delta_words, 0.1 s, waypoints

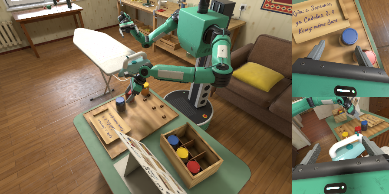R -120 479 1247, 32 28 -91, -95 10 -31, 110. L -115 657 739, -56 83 -8, -15 -1 99, 80. Base. Camera 803, 0 67 74, 100 1 0

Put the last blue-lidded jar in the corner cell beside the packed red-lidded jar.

R up 1 tipaway 0 L left 27 down 7 away 32 tipaway 1 ccw 3 tipright 2 B500500500
